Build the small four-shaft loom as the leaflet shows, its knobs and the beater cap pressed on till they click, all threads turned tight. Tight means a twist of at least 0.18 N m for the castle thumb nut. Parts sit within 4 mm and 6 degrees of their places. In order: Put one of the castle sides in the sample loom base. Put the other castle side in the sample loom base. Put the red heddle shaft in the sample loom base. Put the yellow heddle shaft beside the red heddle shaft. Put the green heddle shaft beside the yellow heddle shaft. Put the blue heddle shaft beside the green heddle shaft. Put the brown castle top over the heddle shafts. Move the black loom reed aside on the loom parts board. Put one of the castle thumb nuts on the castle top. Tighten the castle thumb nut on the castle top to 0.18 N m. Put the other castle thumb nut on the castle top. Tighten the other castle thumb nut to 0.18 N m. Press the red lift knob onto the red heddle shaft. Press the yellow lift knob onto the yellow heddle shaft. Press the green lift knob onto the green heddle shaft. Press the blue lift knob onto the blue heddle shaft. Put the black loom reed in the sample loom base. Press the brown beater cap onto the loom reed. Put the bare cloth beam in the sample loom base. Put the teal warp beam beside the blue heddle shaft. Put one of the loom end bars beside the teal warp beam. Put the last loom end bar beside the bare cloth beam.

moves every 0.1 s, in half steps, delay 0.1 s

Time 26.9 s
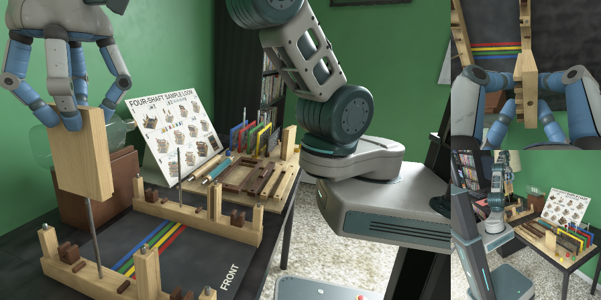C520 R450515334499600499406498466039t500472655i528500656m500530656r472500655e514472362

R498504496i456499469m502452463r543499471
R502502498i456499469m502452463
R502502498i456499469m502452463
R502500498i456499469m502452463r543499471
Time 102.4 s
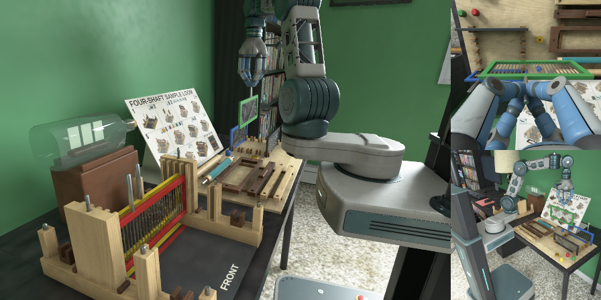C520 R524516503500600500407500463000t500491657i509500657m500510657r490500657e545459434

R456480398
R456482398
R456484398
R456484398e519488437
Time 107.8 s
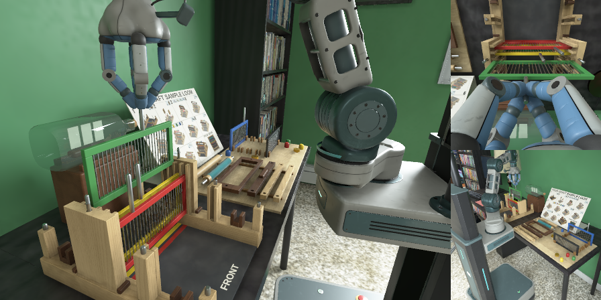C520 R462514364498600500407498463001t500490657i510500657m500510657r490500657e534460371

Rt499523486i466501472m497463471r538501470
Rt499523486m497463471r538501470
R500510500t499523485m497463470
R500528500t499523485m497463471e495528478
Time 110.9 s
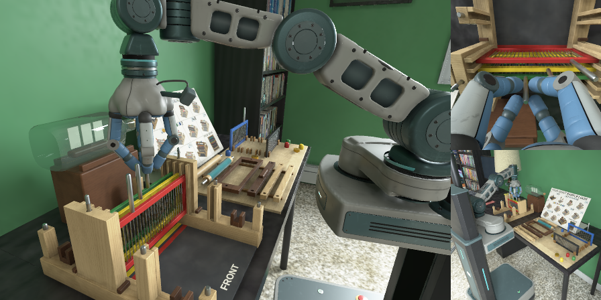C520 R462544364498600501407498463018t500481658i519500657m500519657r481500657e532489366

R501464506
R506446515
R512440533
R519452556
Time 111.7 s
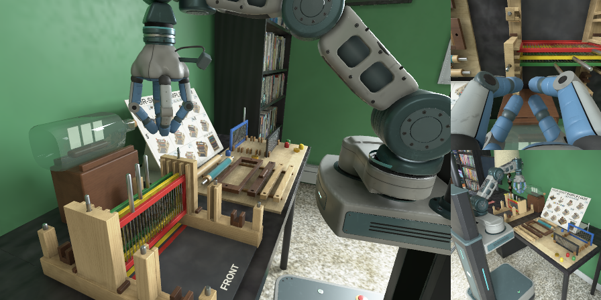C520 R469530384498600500407498463018t500481658i519500657m500519657r481500657e537475373

R535508609
R533508609
R535508609
R535508607
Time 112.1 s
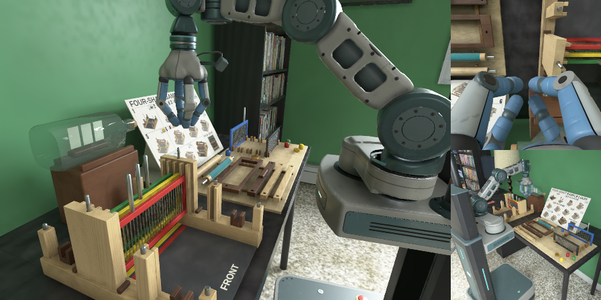C520 R476532407498600500407498463018t500481658i519500657m500519657r481500657e541476384

R535508607
R533508609
R533508609
R535508607
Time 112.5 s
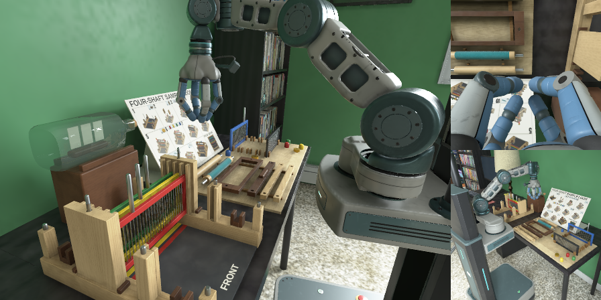C520 R484534429498600500407498463018t500481658i519500657m500519657r481500657e542478394

R535508607
R533508607500500498500
R533508607
R535508607
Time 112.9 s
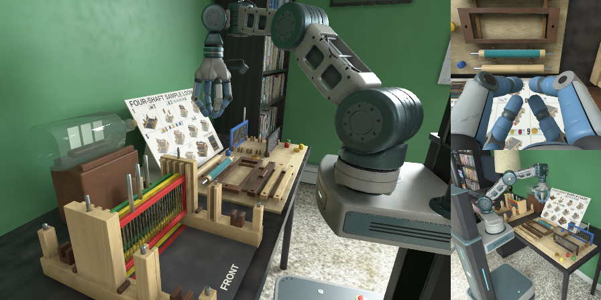C520 R491536452499600500407499463018t500481658i519500657m500519657r481500657e540479407

R535506607
R535506609
R533508609m500501500
R535508609
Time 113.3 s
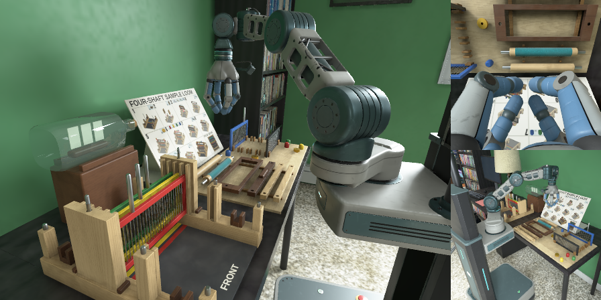C520 R499537475499600499407499463018t500481658i519500657m500519657r481500657e539480421

R535508607
R535508607502502500500
R535508609
R535506609
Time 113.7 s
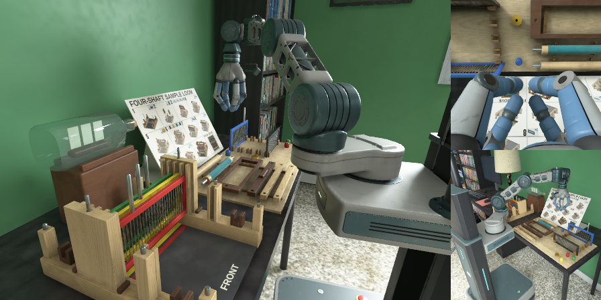C520 R506539498499600500407499463019t500481658i519500657m500520657r481500657e538482438

R535508609
R535508607
R535508609
R537506608502500500500
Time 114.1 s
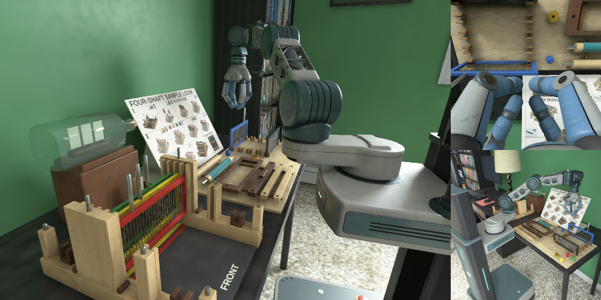C520 R514541520500600500407499463019t500481658i519500657m500520657r481500657e540484457

R537506606
R532506605
R529506595
R522504570
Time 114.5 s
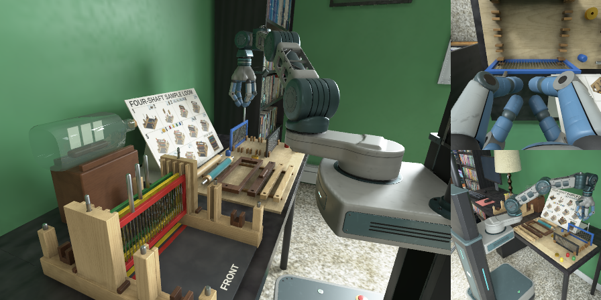C520 R521542543500600500407500463019t500481658i519500657m500520657r481500657e546485477

R513502543
R502500520
hold
hold
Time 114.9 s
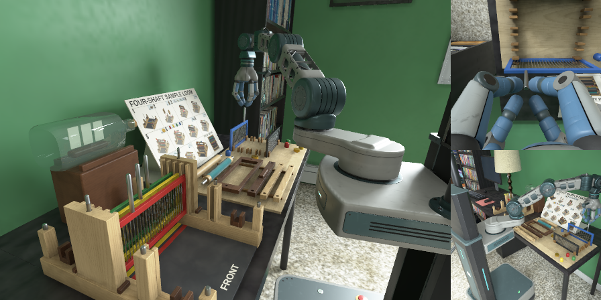C520 R524543551500600500407500463019t500481658i519500657m500520657r481500657e551486487

R500498500500500500500
R500498500
hold
hold
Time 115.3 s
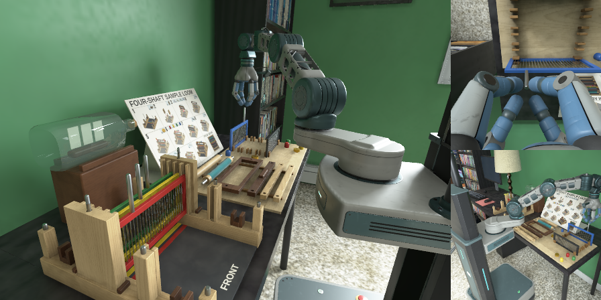C520 R524543551500600500407500463019t500481658i519500657m500520657r481500657e551486487

R498506498
R500514500
R500526498
R500534498t500503500i498500500m500499500r502500500
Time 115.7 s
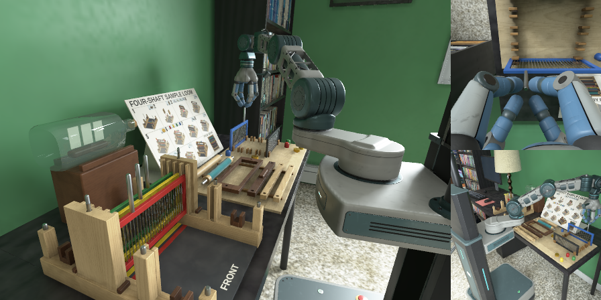C520 R524545551500600500407500463019t500481658i519500657m500520657r481500657e550488487

R500534498t500505500i495500500m500496500r505500500
R500526500t500505500
R500514500t500506500i495500500m500496500r505500500
R500506500t500506500i495500500m500496500r505500500
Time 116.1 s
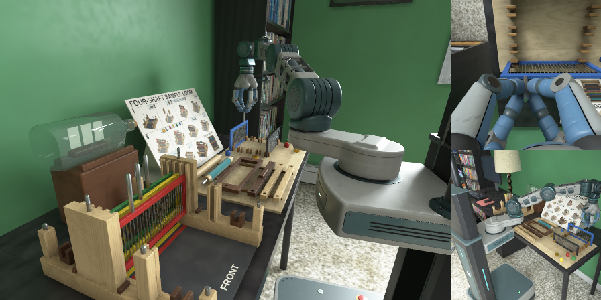C520 R524551550500600500407500463011t500486658i515500657m500516657r485500657e549494487

Rt500506500i495500500m500496500r505500500
Rt500506499i495500500m500496500r505500500
Rt500504498i496500498m500498499r503500498
Rt500516489i476500484m500477485r524500484
Rt500528478i460500466m500460467r540500466
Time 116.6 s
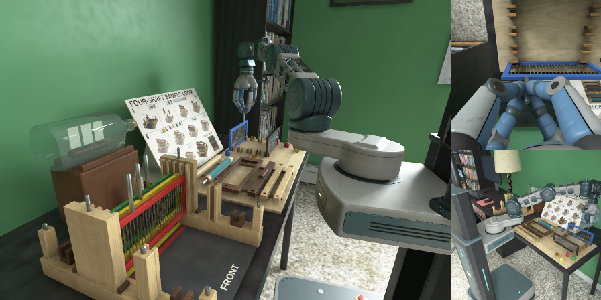C520 R524552550500600500407500463004t500491658i511500658m500514658r488500658e549495487

R500494500t500533473i454500455m500453456r546500455
R500478500t500531475r545500456
R500460500m500453455r544500457
R498442496m500454456
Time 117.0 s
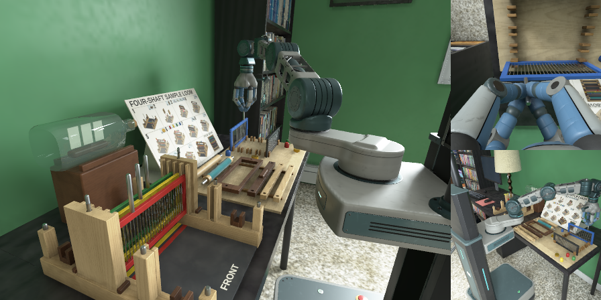C520 R524549551500600500407500463000t500494656i509500657m500513657r491500656e549493487

R497430494e515432488
R493430477
R484438450
R473450423
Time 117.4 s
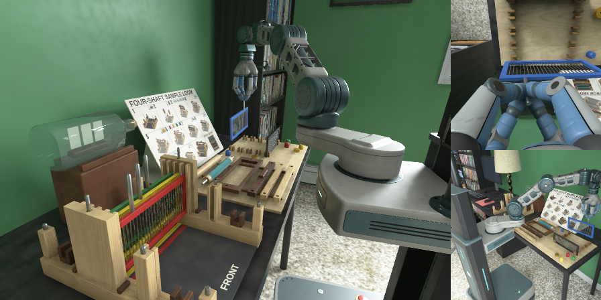C520 R523535547500600500407500463001t500494656i509500657m500513657r491500656e552480484

R467464403e466466417
R463474392
R463478390
R465478389t500529476i456501456m500453455r544501457
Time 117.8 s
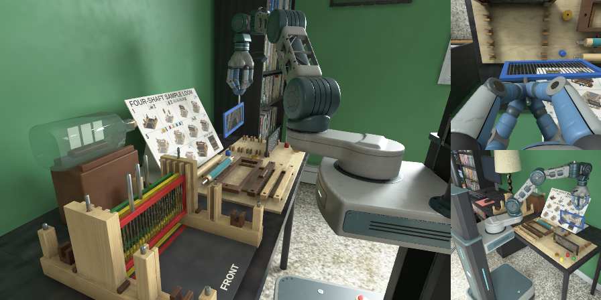C520 R515527527499600501407500463000t500494656i509500657m500513657r490500656e546472467

R465478391t500529477i456501456r544501458
R463478392i456501457r544501458
R463480392i456501456r544501458
R463480392i456501456r544502458
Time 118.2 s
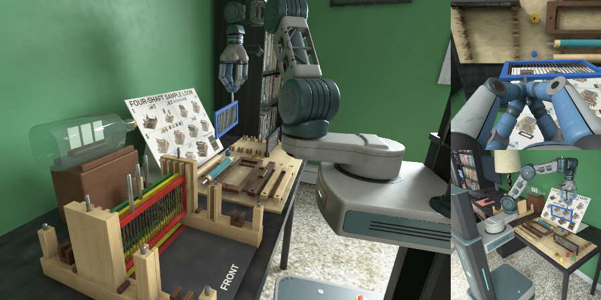C520 R507522504499600501407500463000t500494656i509500657m500513657r491500656e540467447

R463478392i456502456m500453454r544502457
R463478392i456502456r544502458
R463478392i456502456r544502457
R463478392i456502457r544502458
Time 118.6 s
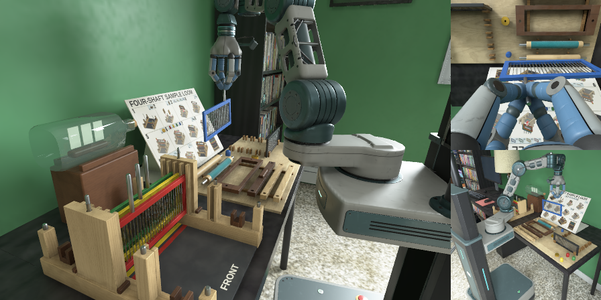C520 R499517481500600501407500463000t500494656i509500656m500513657r491500656e538462428

R465478391i456502456r544502458
R466480399t500529478i456502457r544502458
R470484413i456502457r544502458
R473488427i455502456m500453453r544502458e525482471
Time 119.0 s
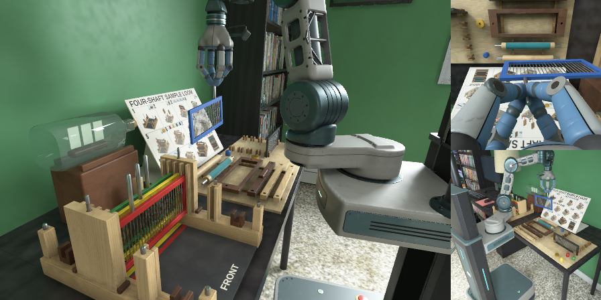C520 R491512459500600501407500463000t500494656i509500656m500513657r490500656e540457412

R478490434i456502456r544502458e537486490
R481492444i456502456r544502458e545490507
R484494450t500528478i456502456r544502458e537496508
R484494450i456502456r544503458e520500498
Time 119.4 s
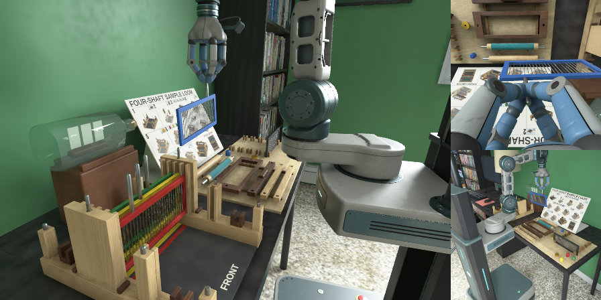C520 R486509446500600500407500463000t500494656i509500656m500513657r491500656e546454409

R480490436i456503456r544503458
R470482415i456503457r544503458
R464478398i456503456m500453452r544503457
R461476390t500528479i455503456r544503458
